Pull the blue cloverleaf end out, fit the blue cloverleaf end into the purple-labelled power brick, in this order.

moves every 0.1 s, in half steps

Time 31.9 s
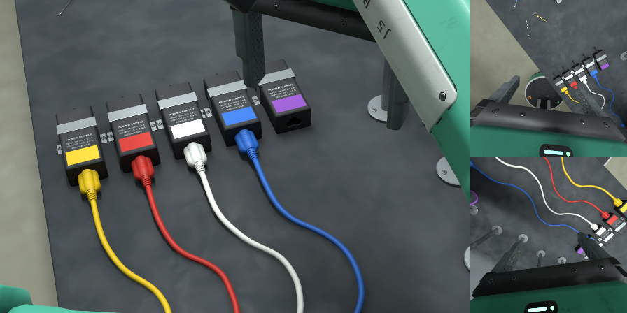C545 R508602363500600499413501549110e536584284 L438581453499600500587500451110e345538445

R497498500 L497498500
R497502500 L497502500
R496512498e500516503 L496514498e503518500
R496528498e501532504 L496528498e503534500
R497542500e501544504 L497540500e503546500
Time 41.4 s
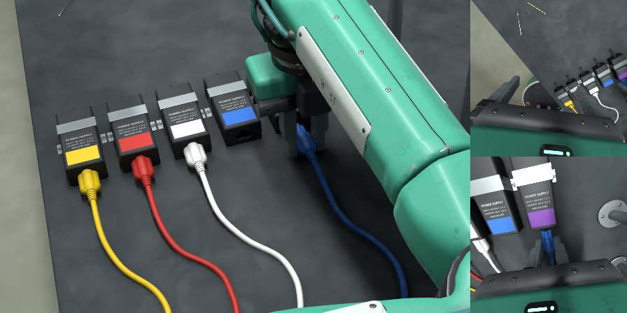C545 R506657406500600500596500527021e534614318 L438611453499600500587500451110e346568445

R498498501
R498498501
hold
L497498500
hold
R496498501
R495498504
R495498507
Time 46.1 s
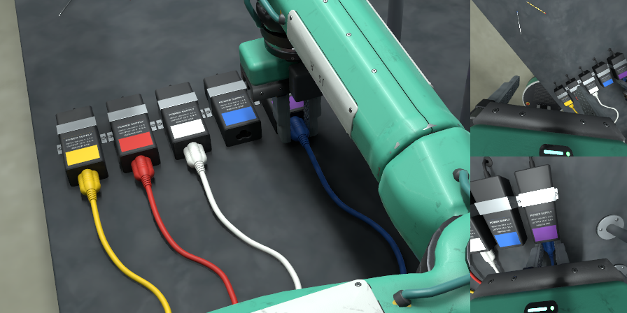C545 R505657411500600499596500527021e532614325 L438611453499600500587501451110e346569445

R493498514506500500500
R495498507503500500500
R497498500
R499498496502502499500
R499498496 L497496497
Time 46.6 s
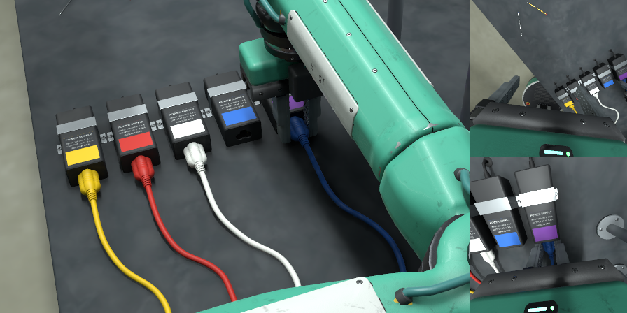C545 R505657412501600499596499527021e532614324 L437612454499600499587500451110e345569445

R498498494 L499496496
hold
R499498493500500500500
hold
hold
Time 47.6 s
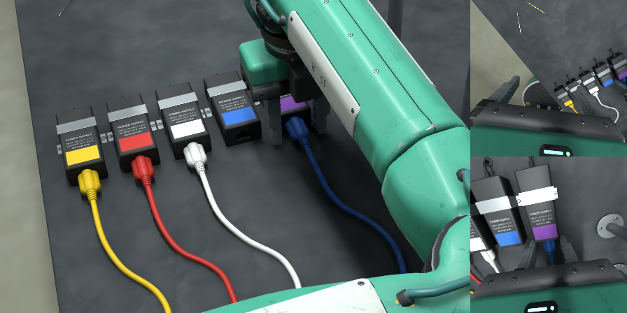C545 R505656411500600500596499526042e532613323 L438611453499600500587500451110e346568445

R499496498
R499478498
R499458498
R490442498
R479430494 L497498500
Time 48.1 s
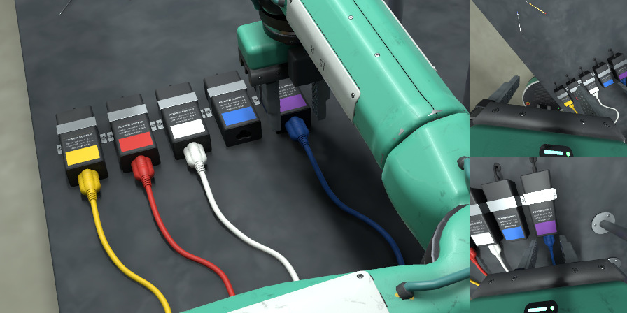C545 R505651411500600500596499526042e532610324 L438611453499600500587500451110e346568445

R460428487
R444432485e493456517
R440448483e493452514
R447464485e495468510
R471484491e497490508
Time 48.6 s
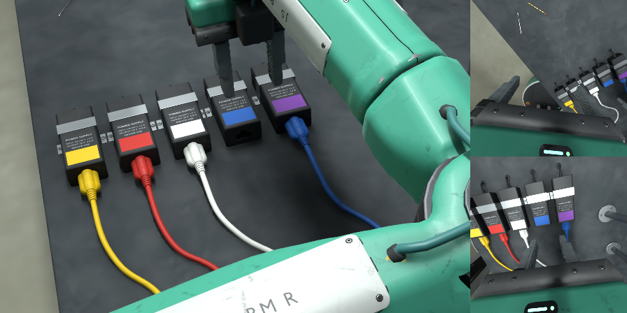C545 R492634408501600500596499526042e531600326 L437611453499600500587500451110e346568445

Re498496504
R499498498
hold
hold
hold
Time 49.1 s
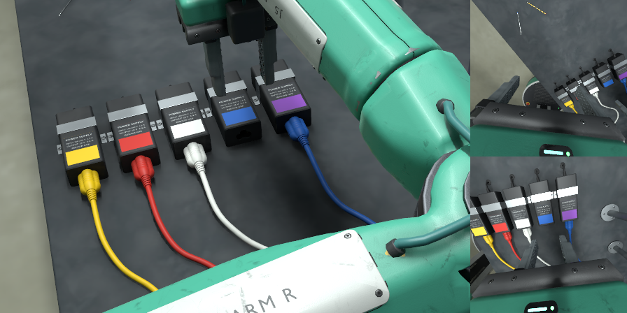C545 R491634407501600500596499526042e531599327 L438611453499600500587500451110e346568445

hold
hold
hold
hold
hold
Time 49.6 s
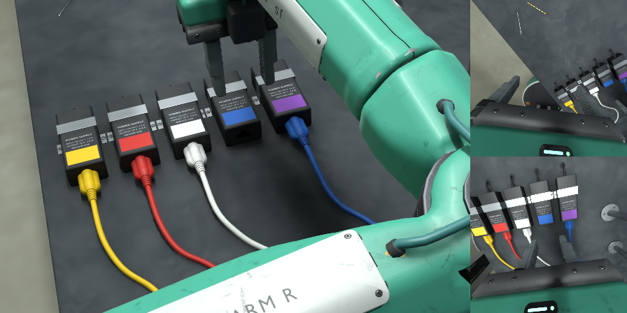C545 R491634407501600500596499526042e531600327 L438611453499600500587500451110e346568445

done
